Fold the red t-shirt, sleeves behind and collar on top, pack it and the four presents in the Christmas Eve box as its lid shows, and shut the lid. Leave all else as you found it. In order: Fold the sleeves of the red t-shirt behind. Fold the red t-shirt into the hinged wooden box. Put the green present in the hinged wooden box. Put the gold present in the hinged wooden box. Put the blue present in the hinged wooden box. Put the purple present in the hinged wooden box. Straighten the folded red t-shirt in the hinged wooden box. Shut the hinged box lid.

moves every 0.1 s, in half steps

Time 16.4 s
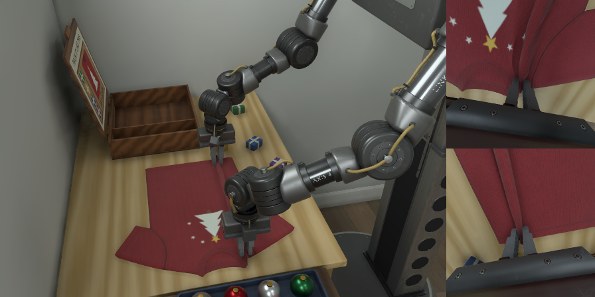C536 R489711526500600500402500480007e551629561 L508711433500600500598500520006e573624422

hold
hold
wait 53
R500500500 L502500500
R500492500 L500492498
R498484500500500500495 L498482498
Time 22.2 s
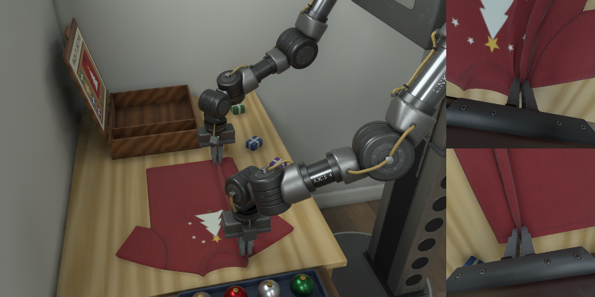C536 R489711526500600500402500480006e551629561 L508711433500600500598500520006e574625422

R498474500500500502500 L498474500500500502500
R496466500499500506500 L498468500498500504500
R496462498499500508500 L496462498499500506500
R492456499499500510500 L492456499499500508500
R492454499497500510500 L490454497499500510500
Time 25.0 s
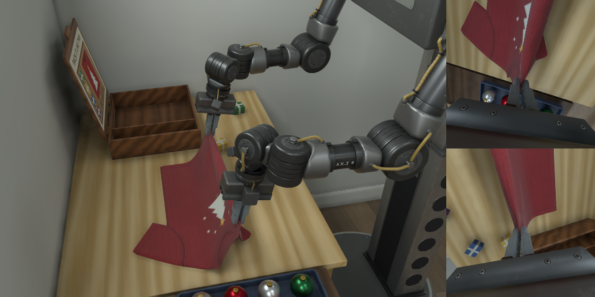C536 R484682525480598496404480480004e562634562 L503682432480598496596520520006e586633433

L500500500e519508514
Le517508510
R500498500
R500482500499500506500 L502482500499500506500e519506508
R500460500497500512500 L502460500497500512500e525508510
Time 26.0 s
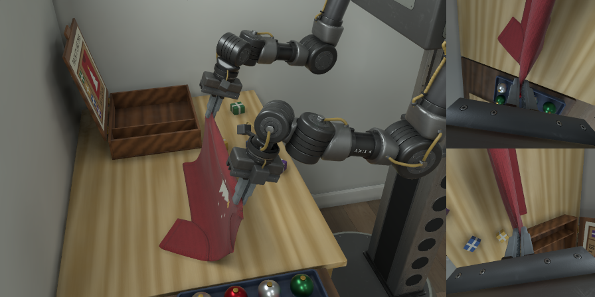C536 R484667525466594493408465481004e567636564 L504667432466594493592535519006e596636439

R502442500496500517500 L502442500496500517500
R506444501497500514500 L506442499495500515500
R506440501497500514500 L506442499497500514500
R504440502496500517500 L506442501497500514500
R506442501498500516500 L506442501495500515500
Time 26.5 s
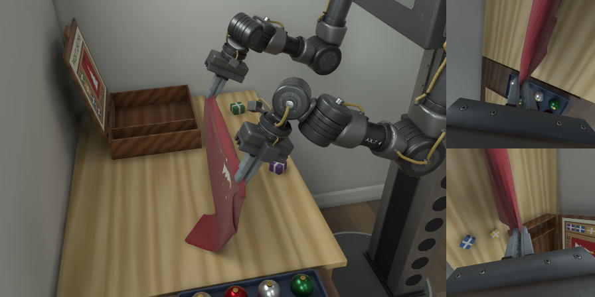C536 R485651525453588490414452482004e571636564 L505652432453588490586548518006e599637441

R508444501497500514500 L506442503495500515500
R508442501497500514500 L506442501497500514500
R508442501497500514500 L508442501497500514500
R506442503497500514500 L508442501497500514500
R506442503496500517500e497500506 L508442501495500515500
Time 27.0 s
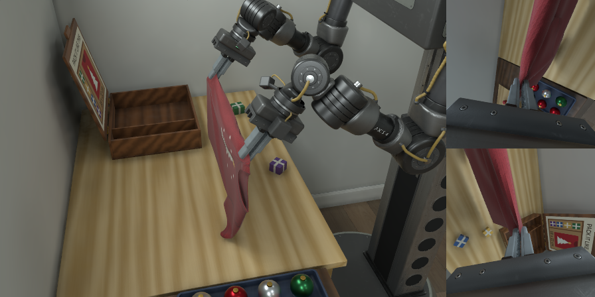C536 R488634525441580488422439484004e572637563 L507634433441580488578561516006e600637443

R506442501498500516500e493500509 L506442501495500515500e500500496
R504458502497500510500e494498503 L504458502497500512500e501500492
R502482500498500504500e498500498 L502482500e501500494
Re498500502 Le502500496
R500500500
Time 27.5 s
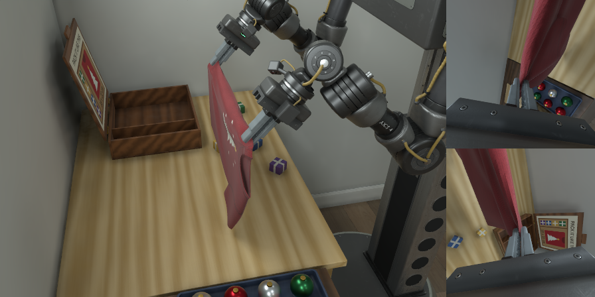C536 R489626526435574486427433485004e571636564 L508626433434574486573567515006e600637443

hold
hold
hold
hold
hold
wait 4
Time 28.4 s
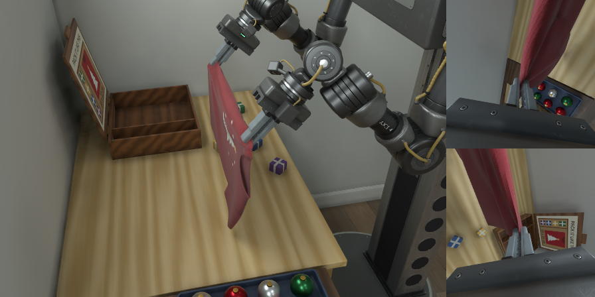C536 R489626526435574486427433485004e571636564 L508626433435574486573567515006e600637443

R494508499 L494508499
R488516497 L488516497
R484520498 L483520496
R482520498 L481520496
R477518494 L480520496
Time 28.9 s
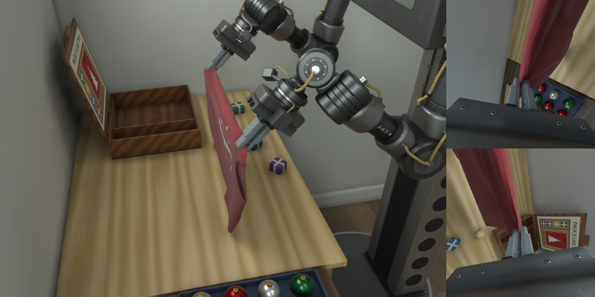C536 R485630525435575486427433485004e569636568 L504630432435574486573567515006e600637438

R475518494 L478518496
R473520495500500498500 L473520495502500498500
R471522495 L471520493
R469520493 L469522495
R471520495 L471520495
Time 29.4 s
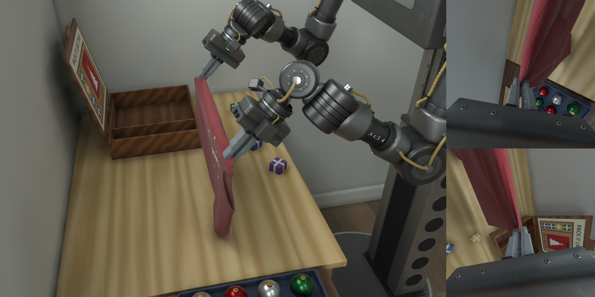C536 R478635524435575487426434485004e561634573 L497635431435575487574566516006e596636431

R471520495500500500500 L471520493
R471522495 L471522493500500498500
R471522493 L473522493
R473524495500500498500 L473524495
R473526495 L473526495
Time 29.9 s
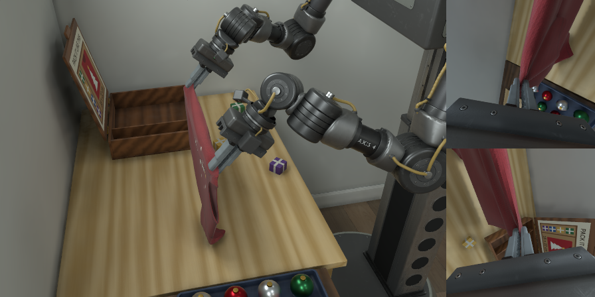C536 R470642522436576487426435485004e553629580 L490641429436576486574565516006e592632421

R473526493 L473526495
R473524495 L473526495
R474526497 L473526495502502498500
R474526497 L473524495
R474526497500500498500 L474526497
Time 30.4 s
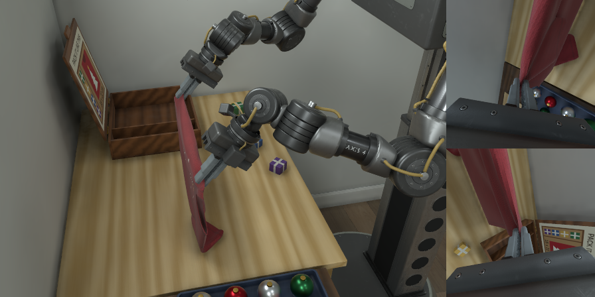C536 R463649521436576487425435485004e544624586 L482649428437577487575564516006e587629415

R473524495 L473526493
R475526492 L475526492
R475526492 L475526494
R475526494500498498500 L476526496500500498500
R476524496 L476526496
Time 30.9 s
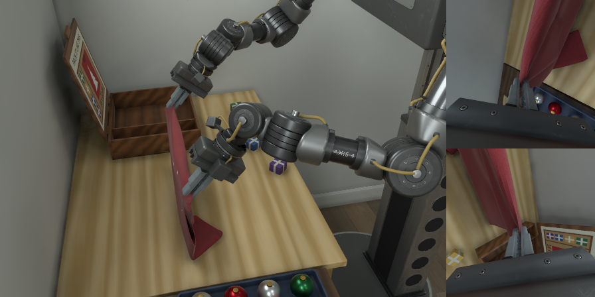C536 R457655519437577487425436485004e539621585 L476655426437577487575564515006e582626411

R476526496 L476526496
R477526494502500500500 L477526494
R477526494 L477526494500500498500
R477526494500500498500 L477526494
R476526496 L475526494
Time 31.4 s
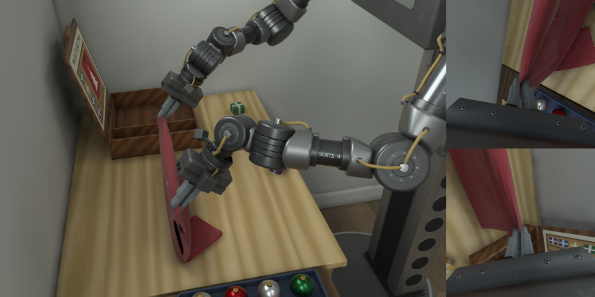C536 R449663518439578487424437484004e535618582 L469663425439578487576563515006e577623412

R476526496 L475526494502500498500
R476526496 L475526494
R475526494502500498500 L476526496
R477524494 L480524496
R487514495 L488514497
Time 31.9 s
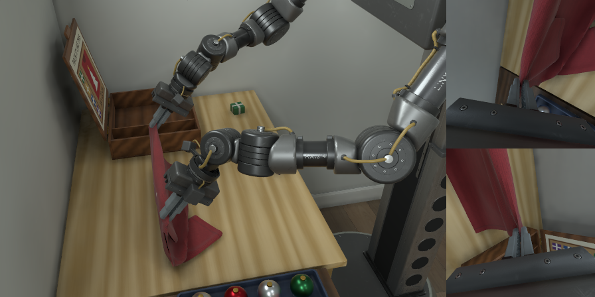C536 R443670516440579487423439484004e531616576 L462670423440579488577562516006e571620414

R498506500 L496504498
L500498500
hold
hold
hold
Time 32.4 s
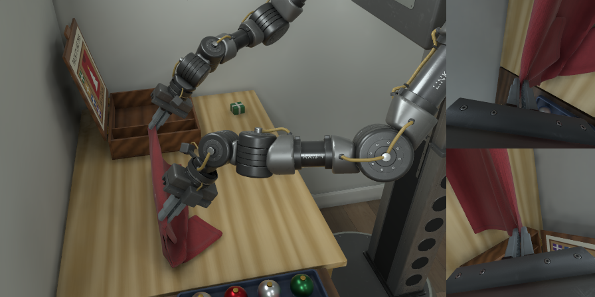C536 R442671516440579487423439484004e531615576 L461671423439579488577562516006e570620414

hold
hold
hold
hold
hold
hold
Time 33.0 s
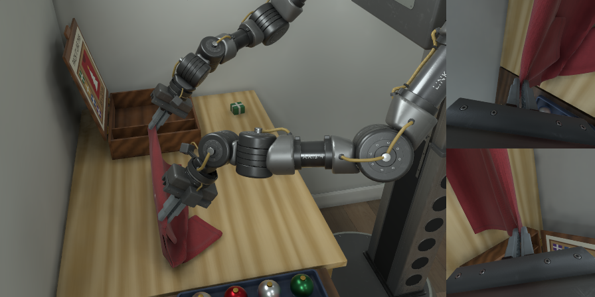C536 R442671516440579487423439484004e531615576 L461671423439579488577562516006e570620414

R490496497 L492496497
R481492496498500502500 L481492496
R475490494498500504500 L476492496498500502500
R478492496 L478492496498500504500
R478492496500500504500 L478492496
